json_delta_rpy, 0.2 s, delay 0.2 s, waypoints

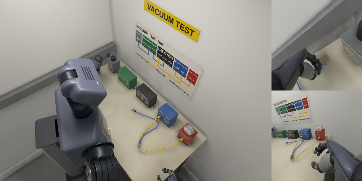R 350 -232 133, -18 72 -67, 93 35 13, 26, tips 15 26 125, 24 67 125, 6 68 125, -10 40 66, -21 39 60. L 179 699 73, 6 -12 -99, 43 -89 14, 7, tips 14 -35 124, 24 -57 126, 6 -56 125, -10 -42 56, -22 -42 51. Base. Camera 117 -436 1246, 20 57 -79, 95 -33 1

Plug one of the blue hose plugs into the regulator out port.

{"right": {"position": {"x": -0.1, "y": -0.5, "z": 0.2}, "thumb": {"thumb_x": 0.4, "thumb_y": -0.2, "thumb_z": -0.5}, "index": {"index_x": 0.0, "index_y": -0.6, "index_z": -0.8}, "middle": {"middle_x": -0.1, "middle_y": -0.1, "middle_z": -0.6}, "ring": {"ring_x": -0.1, "ring_y": 0.2, "ring_z": 0.1}, "little": {"little_x": 0.3, "little_y": 1.0, "little_z": 0.1}}, "left": {"position": {"x": 15.1, "y": 5.7, "z": -3.4}, "rotation": {"roll": 0.0, "pitch": 0.0, "yaw": -0.1}, "grip": 0.00, "thumb": {"thumb_x": 2.9, "thumb_y": -24.0, "thumb_z": -9.2}, "index": {"index_x": -3.0, "index_y": 13.4, "index_z": -5.2}, "middle": {"middle_x": -0.5, "middle_y": 11.0, "middle_z": -5.5}, "ring": {"ring_x": -0.2, "ring_y": -0.3, "ring_z": -0.4}, "little": {"little_x": 0.7, "little_y": 0.9, "little_z": 0.8}}, "base": {"forward": -0.1, "left": 0.0, "turn_left": 0.0}}
